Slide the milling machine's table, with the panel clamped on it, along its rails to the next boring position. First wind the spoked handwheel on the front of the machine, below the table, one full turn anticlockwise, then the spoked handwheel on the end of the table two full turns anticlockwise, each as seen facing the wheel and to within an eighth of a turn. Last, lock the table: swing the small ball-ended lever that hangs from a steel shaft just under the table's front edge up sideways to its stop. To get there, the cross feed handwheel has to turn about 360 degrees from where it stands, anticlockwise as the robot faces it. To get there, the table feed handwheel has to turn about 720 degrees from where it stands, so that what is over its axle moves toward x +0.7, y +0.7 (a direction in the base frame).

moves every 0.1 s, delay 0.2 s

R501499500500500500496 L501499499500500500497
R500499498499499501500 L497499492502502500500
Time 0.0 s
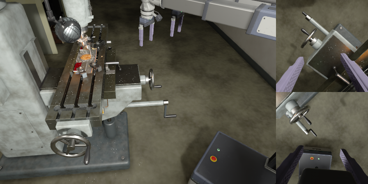C541 R560622524500600500564500577080e582559511 L513622492500600500436500423080e532559476

R498499496496498502490 L492498479505504501491
R496498493493497504500 L486498462508508503500
R495497491491496505489 L481496448511511505490
R494496490490495506500 L478495441513513507500
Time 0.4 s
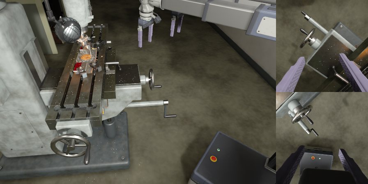C541 R560622523498600496562504578070e582559512 L511622486499600504433503426071e531559471

R493495490489494507493 L477493438513513509493
R493493491489494508500 L478491438512513511500
R493492492490495508494 L477489438512513513493
R493491492490495508500 L477487439510512516500
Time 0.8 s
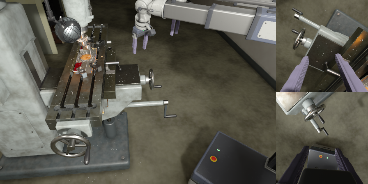C541 R557621519491598482556520581057e584559516 L502620463491597522421507439058e530559442

R493490492490495508494 L477485438508512518493
R493489493491495509500 L478484438507511520500
R493488493491495509497 L477481438505510521500
R493487494491495509500 L477480437503508523500
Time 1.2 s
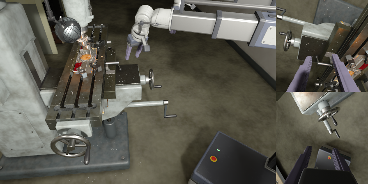C541 R554618516482593468547537580045e586559521 L492615438476589538411495454044e531559411

R493486495491495510500 L478479437500507524500
R493485496492495510500 L479478437498506524500
R494484496492496511500 L479477437496505524497
R494483497492496511500 L479476436494503523497
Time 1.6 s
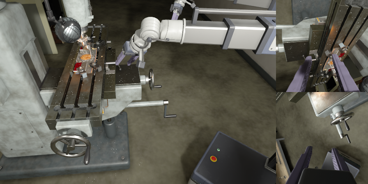C541 R550613514473585455535552578042e588559526 L483608413455577544412469464044e536559386

R494482497492496511500 L480476435493502523500
R494482499493496511500 L482476435491501522500
R495481499493496511500 L483476435489500521500
R495480500493496512500 L484476434488498521500
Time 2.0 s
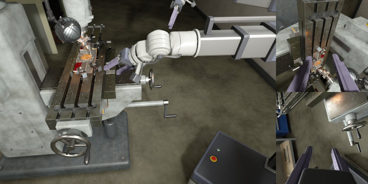C541 R548607512464575445522564573042e590559531 L475599387434563541425441471041e541559366

R496479501493497512500 L486475433487497520500
R496479502494497512500 L488476433486496518500
R497478502494497512500 L489477432485495517500
R497480502495498511500 L491479439486495514500
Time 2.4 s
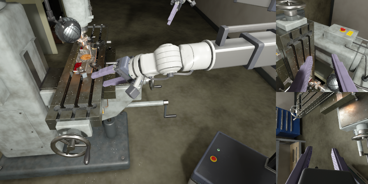C541 R546599512456563437508573568042e592559535 L469590360418549530445418482041e544559349

R498483503496499509500 L494483452488496511500
R499489502497499506500 L497488470492497507500
R500494502 L499493486
L500497497
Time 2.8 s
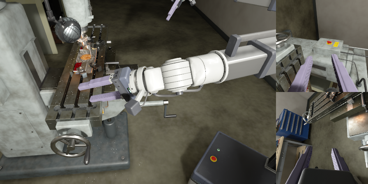C541 R544592513449552432495578563042e595559539 L466583337409538517461408495041e546559336

hold
hold
hold
hold
R501499500
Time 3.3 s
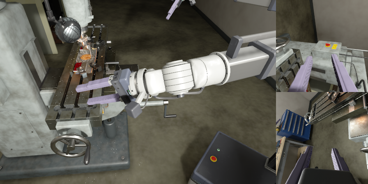C541 R544591513449551431494578562042e595559540 L465582335408536516463407496041e546559334

L502498501
hold
R501499500
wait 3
R501502500 L501501501
R501506500e500507500 L501506501e500507501
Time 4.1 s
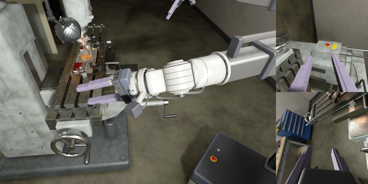C541 R544591513449551431494578562042e595559540 L466582336408536516463407496041e547559334

R501512501e500513500 L500511501e500513500
R501517501e500518500 L500517500e500518500
R501522501e500522500 L501521500e500522500
R501526500e499524499 L501526500e500524500
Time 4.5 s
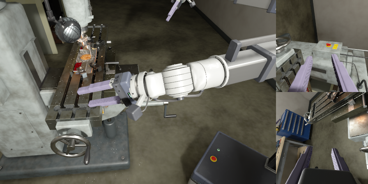C541 R544595513449551431494578562042e595562540 L465586336408536516463407496041e547562334

R501530500e499524498 L501529500e499524500
R501529500e499524498 L501528500e498524500
R501528501e499524499 L501527501e499524501
R501526501e500524500 L501525501500500502500e500524501
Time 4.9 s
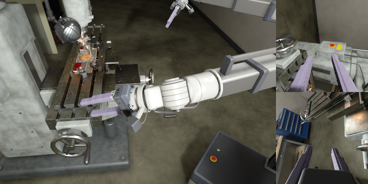C541 R544605513449552431495577563042e595571540 L465596336409538516461408496041e546571334

R501525501e500524500 L501524501e500524500
R500525500e500524500 L501524500e500524500
R500527500e499524499 L501526500e499524500
R501527500e499524499 L500526500e499524500
